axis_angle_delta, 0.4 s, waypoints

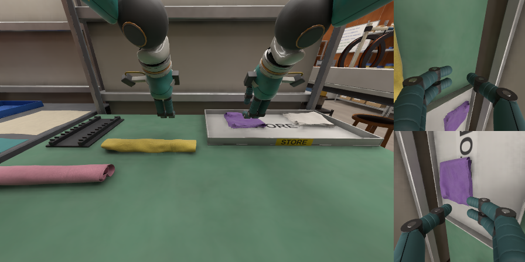R 618 -158 91, 67 0 -74, -74 0 -67, 25, tips 0 -21 145, 12 20 147, -12 20 146. L 617 84 94, 67 3 -74, 74 3 67, 24, tips 0 21 146, 12 -20 147, -12 -20 147. Base. Head 0 26. Camera 201 0 211, 90 0 -44, 0 -100 0

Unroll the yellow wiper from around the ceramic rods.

right position: -0.1 0.0 0.0; gripper: 2.5; thumb: 0.0 -0.1 0.0; index: 0.0 0.0 0.0; middle: 0.0 0.0 0.0
left position: -0.1 0.0 0.0; rotation: -0.11 -0.88 0.46 0.2; gripper: 2.4; thumb: 0.0 0.0 0.0; index: 0.0 0.0 0.0; middle: 0.0 -0.1 -0.1
base: -0.1 6.0 0.0
